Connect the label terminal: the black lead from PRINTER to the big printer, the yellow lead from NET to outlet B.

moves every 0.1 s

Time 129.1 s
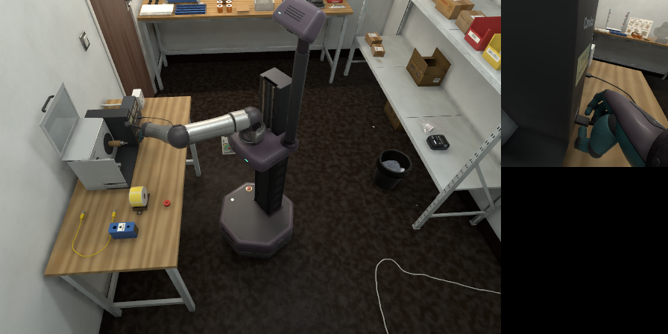C550 R345808561453588501497497600012t517528607i517566608m507544574r490541564l478539557e428723479

Rr500500502
Rl501500502
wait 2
R506485501t500497500i500503500
R512470501
R523452502
R534442502
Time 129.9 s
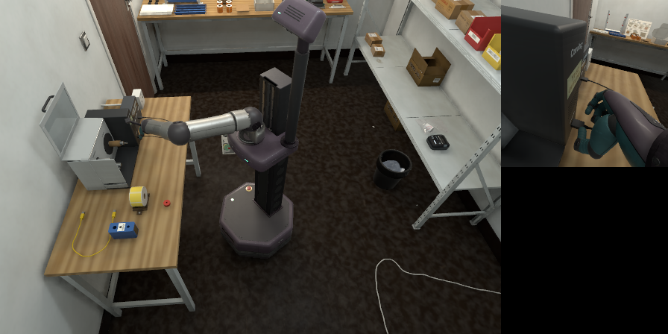C550 R348801562453588501497497600015t517526607i517569608m507544574r490541566l479539559e431715478

R542435503
R544436503
R533454503
R518476502
R506492501
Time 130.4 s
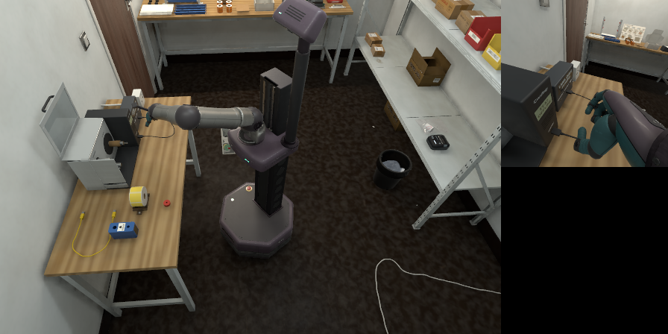C550 R362779563453588501497497600016t517526607i517569608m507544574r490541566l479539559e442694477

hold
hold
hold
R501498500
R501494500e500494501
R501488500e500488501
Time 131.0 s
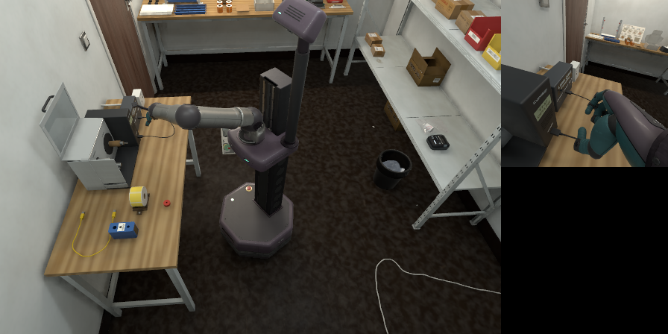C550 R362778563453588501497497600016t517526607i517569608m507544574r490541566l479539559e443693477

R501481501e500480501
R501475501e500476500
R501468501e501472500
R501467500e501471499
R501468500e501471500
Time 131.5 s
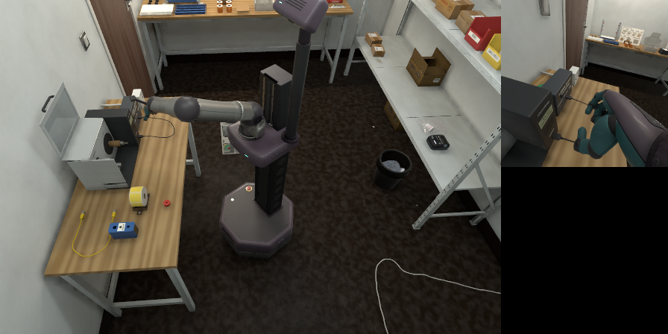C550 R363768563453588501497497600016t517526607i517569608m507544574r490541566l479539559e443683477

R501470500e500472500
R501471501e500473500
R501472501e500473500
R501473501e499474500
R501472500e500473500
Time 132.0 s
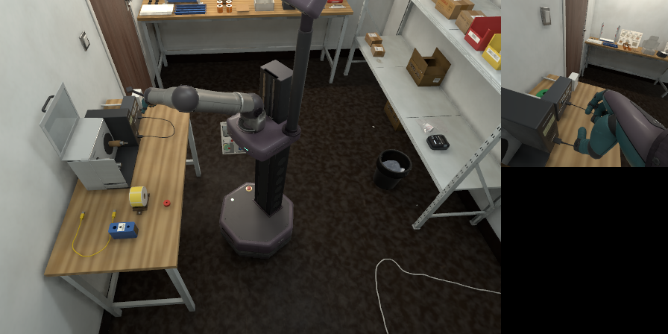C550 R363756563453588501497497600016t517526607i517569608m507544574r490541566l479539559e443671477

R501473500e499474500
R501473500e499474500
R501472501e499473500
R501471501e500473500
R501473501e500474500
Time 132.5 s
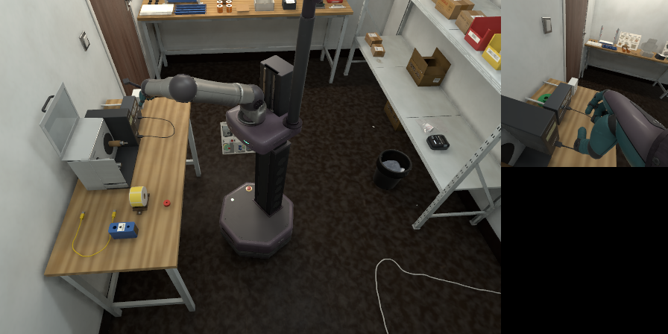C550 R362744563453588501497497600016t517526607i517569608m507544574r490541566l479539559e443660477

R501474500e500475500
R501474500e499476499
R501475500e499475499
R501478501e497476500
R501484501e497481501
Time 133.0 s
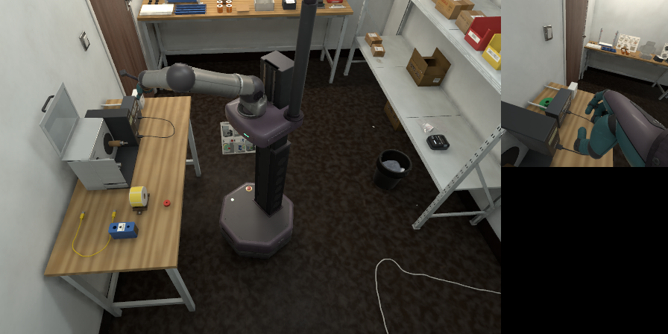C550 R362734563453588501497497600016t517526607i517569608m507544574r490541566l479539559e443649477

R501490501e498489500
Re499496500
hold
hold
hold
B506505497
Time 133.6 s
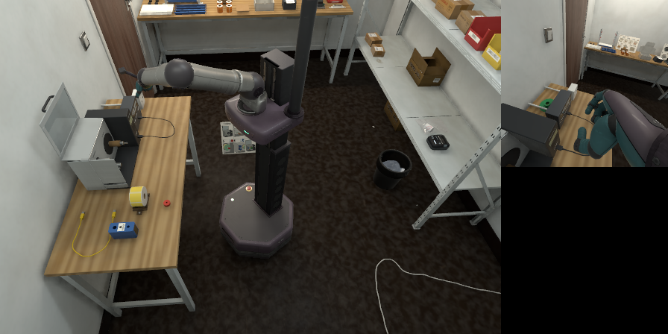C550 R362732563453588501497497600016t517526607i517569608m507544574r490541566l479539559e443646477

B518514492
B531524486
B539530483
B542532482
B538529483
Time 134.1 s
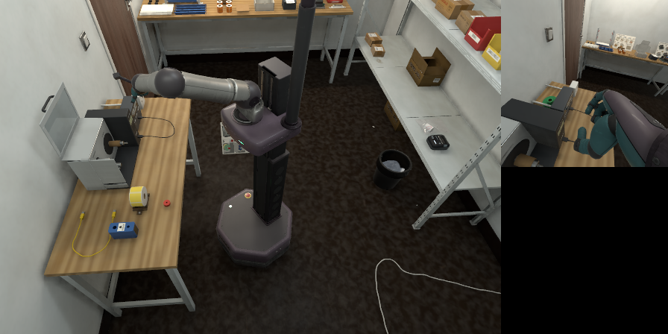C550 R360732551453588503502497600016t517526607i517569608m507544574r490541566l479539559e436646462

B528522487
B514511493
hold
hold
hold
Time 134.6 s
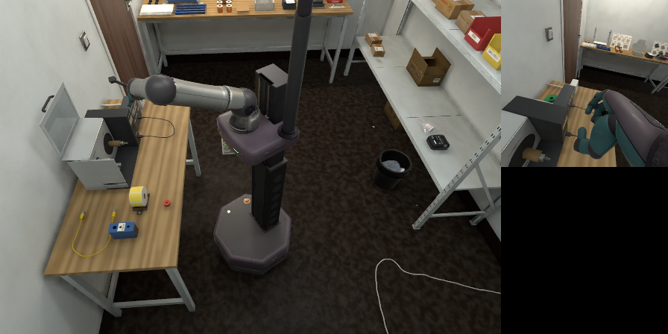C550 R358731546453588505505497600016t517526607i517569608m507544574r490541566l479539559e432646455

hold
hold
hold
hold
hold
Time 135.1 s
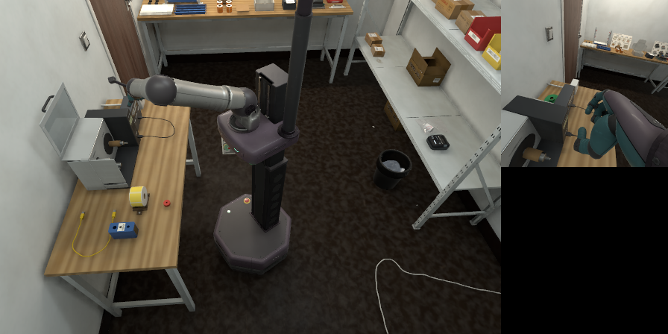C550 R358732546453588504504497600016t517526607i517569608m507544574r490541566l479539559e432646455

hold
hold
R496505477500490497500
R492510453500480494500
R488514433500471492500
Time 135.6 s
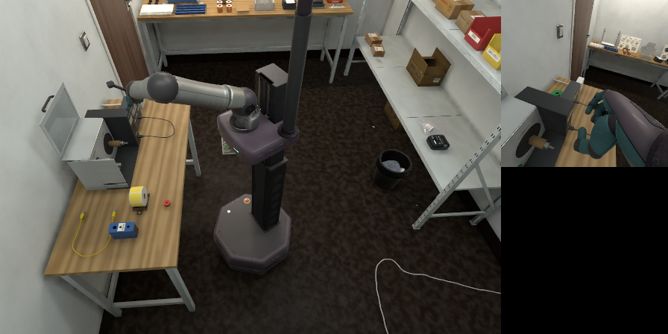C550 R356734537457590499492497600016t517526607i517569608m507544574r490541566l479539559e434644454

R487515427501469491500
R486516426502468491500
R486516426503468491500
R486516425503468492500
R486515425503468492500
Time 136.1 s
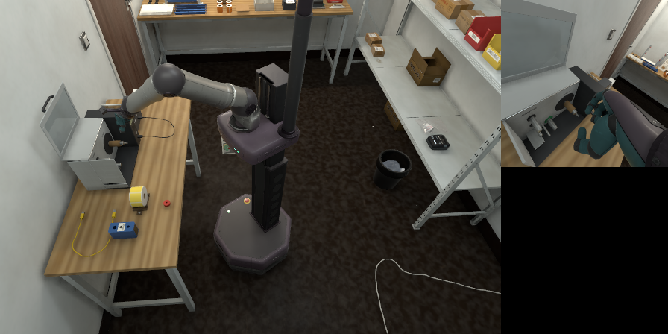C550 R352741505473595486448498585016t517526607i517569608m507544574r490541566l479539559e440637455

R486515425504468493500
R485515425505468493500
R486516425506469494500
R486516425506469494500
R486516424507468495500
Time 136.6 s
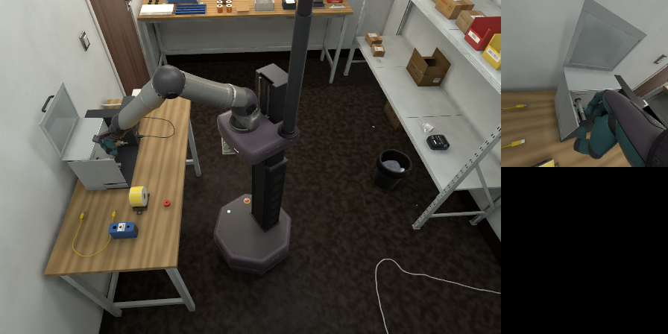C550 R347747477488598485418499558016t517526607i517569608m507544574r490541566l479539559e440637453

R486516424507468495500
R487516424508468496500
R487517425508469497500
R487521426508469498500
R487529433508470499500
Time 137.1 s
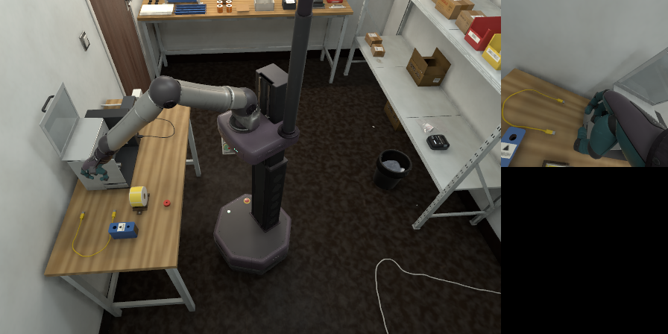C550 R342755445499600494401500515016t517526607i517569608m507544574r490541566l479539559e436645450

R488543456506476499500
R490558482504484500500
R493569504
R496575513
R499577513
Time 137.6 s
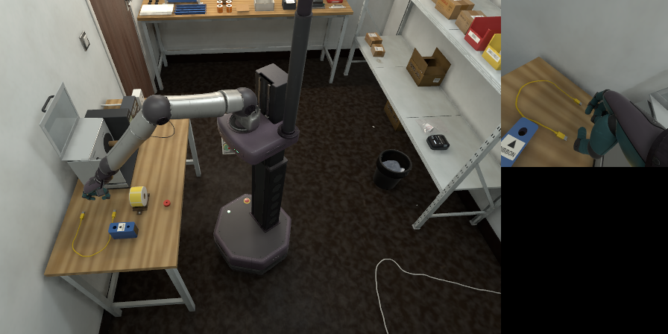C550 R338781436500600501400500492016t517526607i517569608m507544574r490541566l479539559e426663450

R500574508
R501553504
R501529502
hold
hold
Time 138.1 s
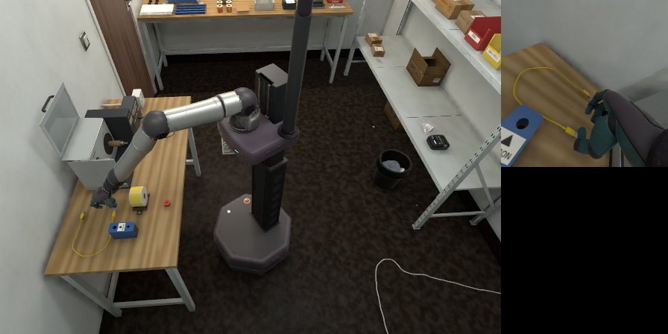C550 R338798437500600500400500492016t517526607i517569608m507544574r490541566l479539559e422679450

R501499501
hold
R501506501t500501500i500499500
R501518503
R502530504
R502536505i500499500
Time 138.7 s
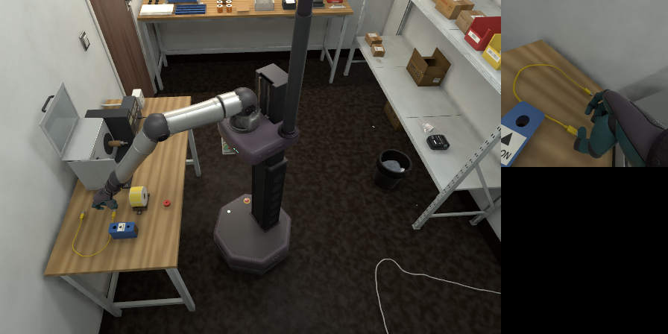C550 R338803438500600500400500492015t517526607i517568608m507544574r490541566l479539559e421683450

R502537504
R502537504500501500500
R502533503
R502525502
R502518501
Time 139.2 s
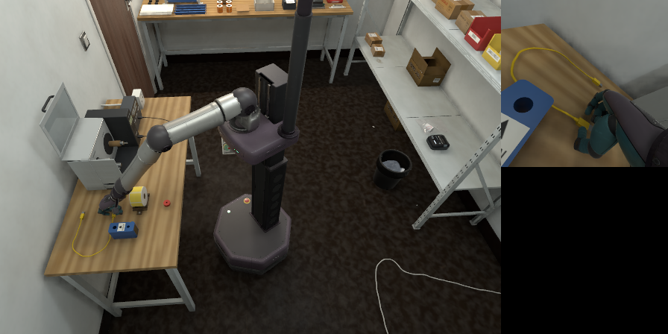C550 R338817439500600500400500493014t517527607i517567608m507544574r490541566l479539559e421697450

R501514501
R501511501
hold
hold
hold
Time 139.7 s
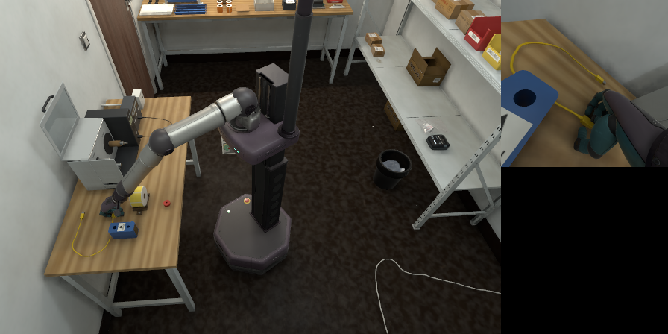C550 R338821439500600500400500493014t517526606i517567607m507544574r490541566l479539559e421701450

Rt500504500i500496501
hold
Rt500504500i500496501
Rt500503500i500496500
Ri500495500
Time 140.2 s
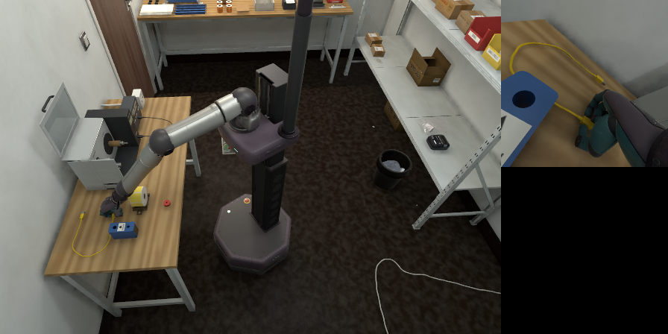C550 R338821439500600500400500493008t517531606i518562607m507544574r490541566l479539559e421701450

Rt500502500
Rt500503500i500496501
Ri500496501
Rt501500500i500499500
Rt501502498i501498498m500500498r500500499l500500499
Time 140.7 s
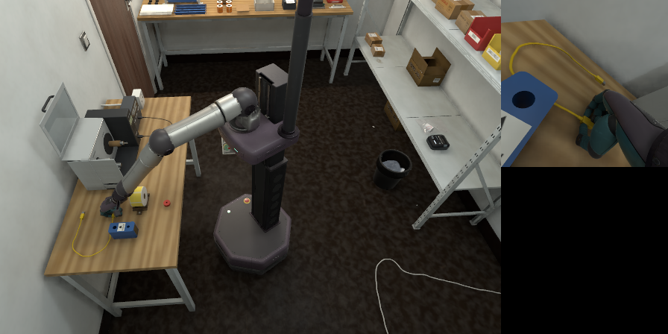C550 R338821439500600500400500493004t517532606i518559607m507544574r490541566l479539559e421701450

Rt501503498i501497498m500500497r500500497l500500497
Rm500500497l501500497
Rt500503499i500496499m500500497r500500497
Rm500500497r500500497l501501498
Rm500500497l500500498
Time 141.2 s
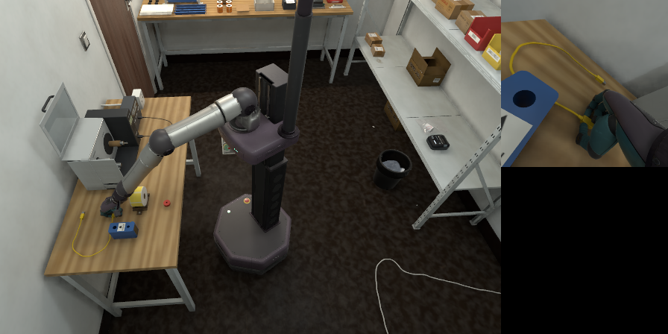C550 R338821439500600500400500493003t518534606i518559607m507544569r490540561l479540555e421701450

Rm500500497r500500497l500500498
Rm500500497l500500498
R502500501m500500497r500501497l500501498
R502498501
R502493500i501495499m500501497r500501498l500501498
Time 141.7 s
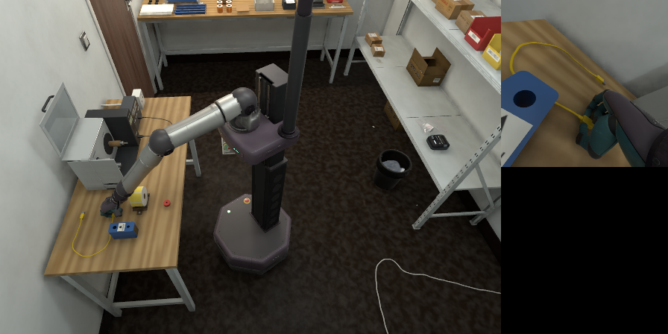C550 R338821439500600500400500493003t518534606i518559607m507544565r490541558l478541552e421701450

R501488500501500500500
R498480497502499500500
R496474496503499500500r500501499l500501500
R494465493505498500500
R492457491506498500500
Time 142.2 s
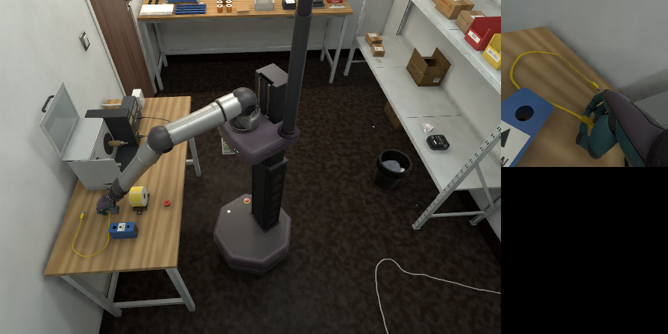C550 R337812438500600504400500492003t518534606i519558608m507545563r490542556l478542551e422695447

R490448487508497501500
R488443485510497501500
R486437483511497501500
R485432483512496501500
R484428484513495501500
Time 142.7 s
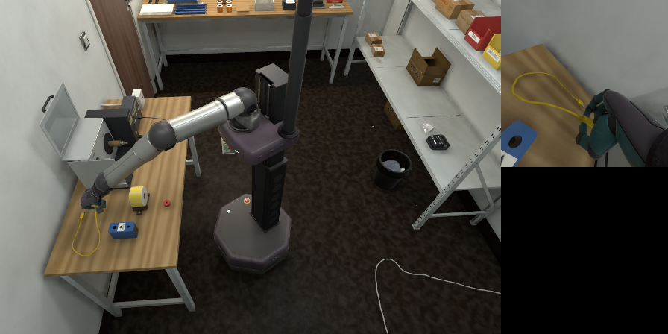C550 R331787431498598518401500487003t518534606i519558608m507545563r490542556l478542551e428683440

R485426486513495502500
R486425490514495502500
R487424494513494502500
R489423500513494502500
R490424506512493502500
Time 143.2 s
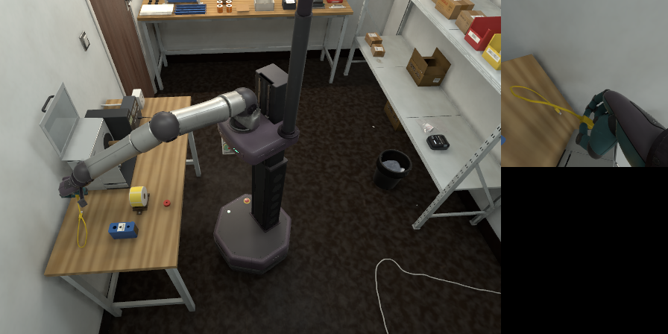C550 R325756428492593536402500479003t518534606i519559608m507545563r490542556l478542551e433670438

R492424512512493503500
R494425518511492503500
R496426522510492503500
R498426525510492503500
R499426527509492503500
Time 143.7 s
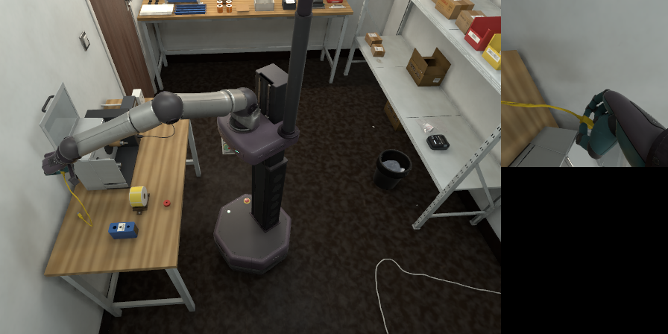C550 R322725436483586548405500468003t518534606i519559608m507545563r490542556l478542551e438653441

R500426528508492502500
R500426526507493502500
R500426523506494502500
R500425519505494502500
R500423516504495502500i501495497r500501499
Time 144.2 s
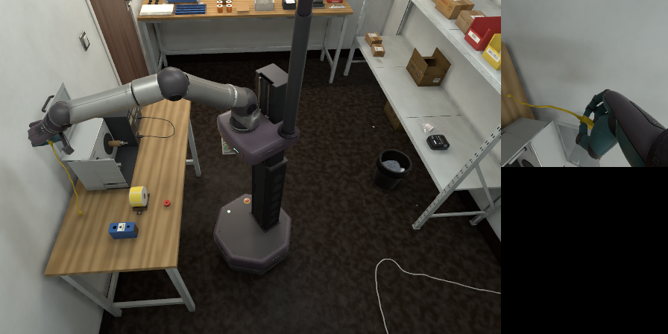C550 R321694446476581554409500459003t518534606i519559608m507545563r490542556l478542551e443637450

R501425512503495501500
R501431510502497501500
R501440506502497501500
R500449504
R500459502
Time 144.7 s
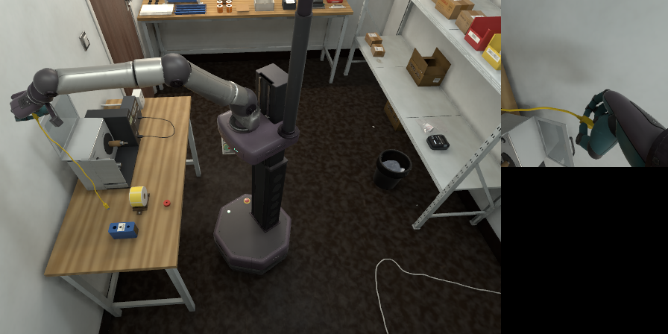C550 R321669449472578555411500454003t518534606i519558608m507545563r490543556l478542551e445630458

R501469501500499500500
R501479501
R501488501
hold
hold
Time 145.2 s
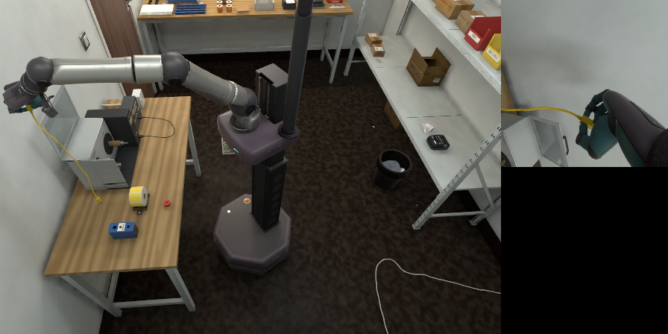C550 R321661449471578555411500454003t518534606i519558608m507545563r490543556l478542551e444630459

hold
hold
hold
R502499502
hold
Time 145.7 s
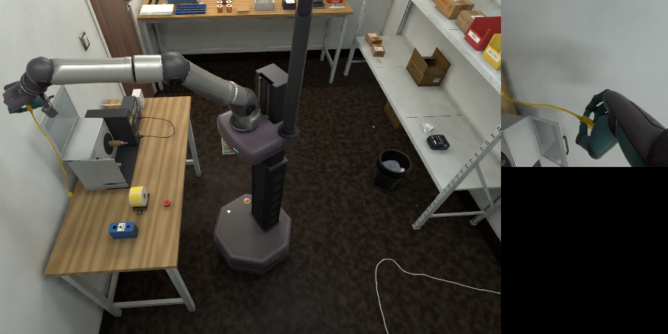C550 R321661449471578555411500454003t518534606i519558608m507545563r490543556l478542551e444630459

hold
hold
hold
hold
hold
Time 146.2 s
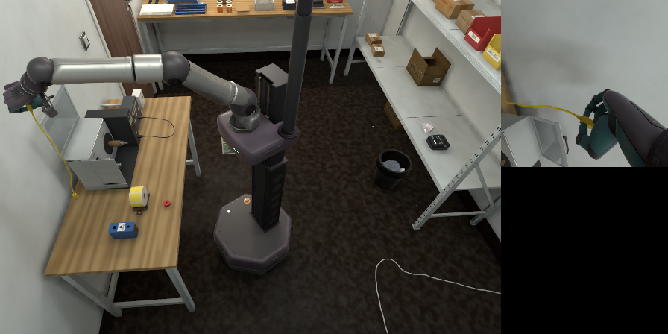C550 R321661449471578555411500454003t518534606i519558608m507545563r490543556l478542551e444630460

hold
hold
hold
hold
hold
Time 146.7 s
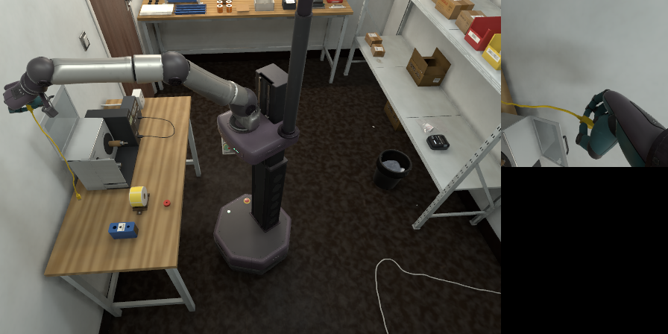C550 R321661449471578555411500454003t518534606i519558608m507545563r490543556l478542551e444630460

hold
hold
hold
hold
hold
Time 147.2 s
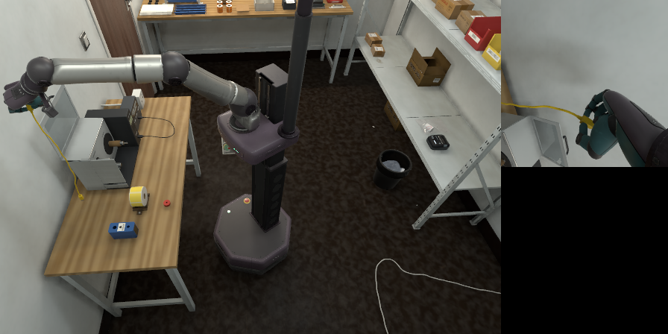C550 R321661449471578555411500454003t518534606i519558608m507545563r490543556l478542551e444630460

hold
hold
hold
hold
hold
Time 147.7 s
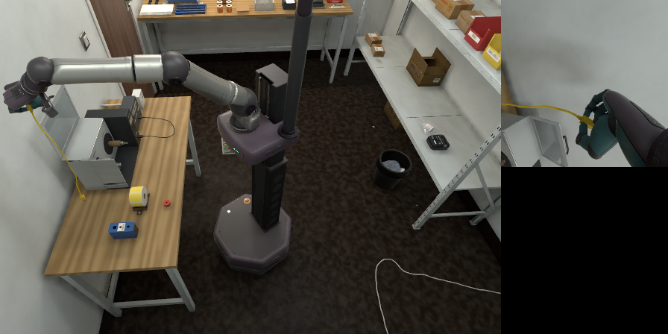C550 R321661449471578555411500454003t518534606i519558608m507545563r490543556l478542551e444630460

hold
hold
hold
hold
hold
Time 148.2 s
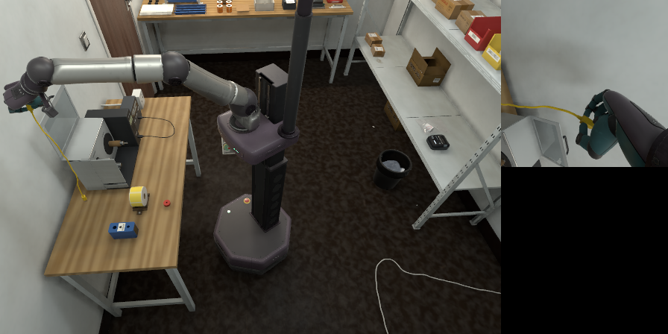C550 R321661449471578555411500454003t518534606i519558608m507545563r490543556l478542551e444630460

hold
hold
hold
hold
hold
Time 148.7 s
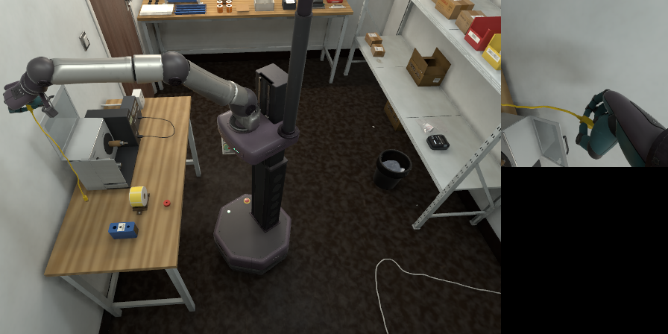C550 R321661449471578555411500454003t518533606i519558608m507545563r490543556l478542551e444630460

hold
hold
hold
hold
hold
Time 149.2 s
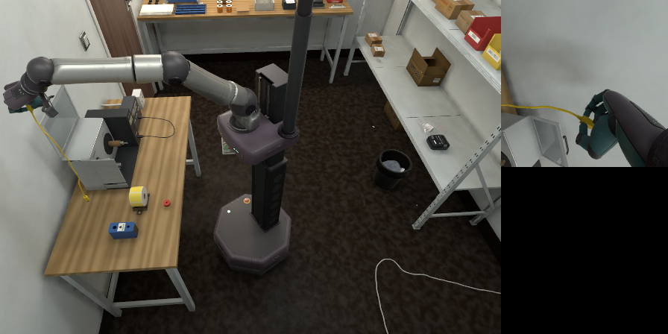C550 R321661449471578555411500454003t518534606i519558608m507545563r490543556l478542551e444630460

hold
hold
hold
hold
hold
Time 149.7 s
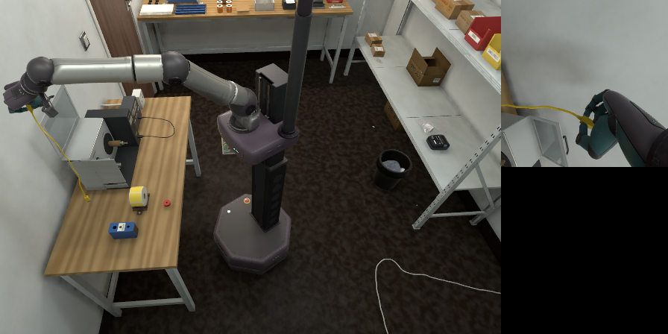C550 R321661449471578555411500454003t518534606i519558608m507545563r490543556l478542551e444630460

hold
hold
hold
R505500503
R510500504499501500500
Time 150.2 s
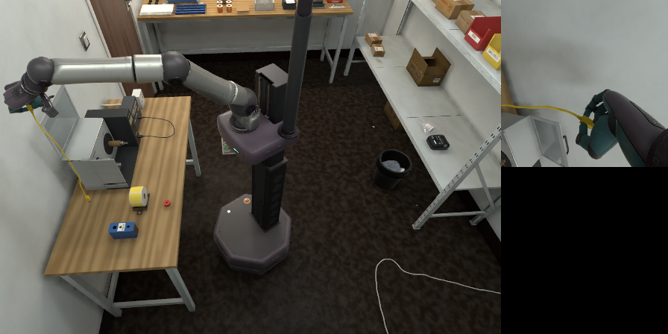C550 R321661449472578555411500454003t518534606i519558608m507545563r490543556l478542551e444629460

R517499505499502500500
R524498506500503500500
R530499508500504500500
R536499509500505500500
R543499511500506500500
